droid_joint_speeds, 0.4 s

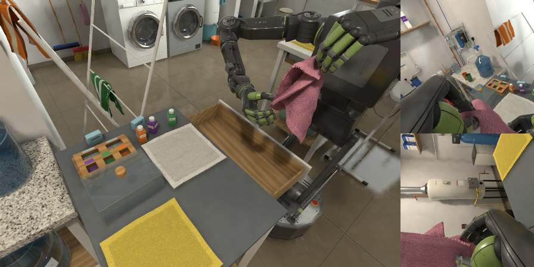R joints 78 52 -103 110 70 25 132, 477 -27 1115, -8 89 46, 86 30 -42, 30, tips 15 25 124, 21 69 126, 4 70 125, -12 70 122, -28 72 109. L joints 81 20 -27 106 60 -100 39, 489 47 1293, 19 -37 -91, -86 39 -34, 0, tips 18 -31 124, 21 -46 124, 6 -44 124, -13 -47 122, -27 -49 109. Torso joints 448. Base. Camera 982 231 1495, -48 -53 -70, -78 62 6

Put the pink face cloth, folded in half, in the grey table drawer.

[-0.05, -0.05, 0.11, 0.04, 0.15, -0.10, -0.16, 0.69, 0.000, 0.000, 0.000, 0.000, 0.000, 0.000, 0.000, 0.000, 0.000, 0.000, 0.000, 0.000, 0.000, 0.000, 0.000, 0.00, 0.00, 0.00, 0.00, 0.00, 0.00, 0.00, 1.00, 0.000, 0.000, 0.000, 0.000, 0.000, 0.000, 0.000, 0.000, 0.000, 0.000, 0.000, 0.000, 0.000, 0.000, 0.000, 0.000, 0.000, 0.000, 0.000]
